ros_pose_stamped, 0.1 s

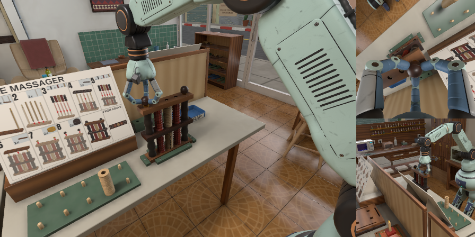R 552 84 1081, -1 0 -100, 90 43 -1, 26, tips 0 -22 132, 17 10 131, -18 10 131. Base. Camera 31 322 1360, 69 -50 -53, -59 -80 -2
pose: {position: {x: 0.5521, y: 0.0844, z: 1.0806}, orientation: {x: -0.533, y: -0.846, z: 0.004, w: 0.002}}
gripper: {position: 0.0258}
thumb: {thumb_x: 0.0000, thumb_y: -0.0220, thumb_z: 0.1317}
index: {index_x: 0.0172, index_y: 0.0104, index_z: 0.1309}
middle: {middle_x: -0.0181, middle_y: 0.0100, middle_z: 0.1315}
base: {forward: 0.0000, left: 0.0000, turn_left: 0.000}

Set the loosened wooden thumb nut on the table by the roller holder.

pose: {position: {x: 0.5510, y: 0.0847, z: 1.0816}, orientation: {x: -0.307, y: -0.952, z: 0.003, w: 0.003}}
gripper: {position: 0.0111}
thumb: {thumb_x: 0.0000, thumb_y: -0.0166, thumb_z: 0.1283}
index: {index_x: 0.0097, index_y: 0.0055, index_z: 0.1260}
middle: {middle_x: -0.0100, middle_y: 0.0056, middle_z: 0.1264}
base: {forward: 0.0002, left: 0.0000, turn_left: 0.000}
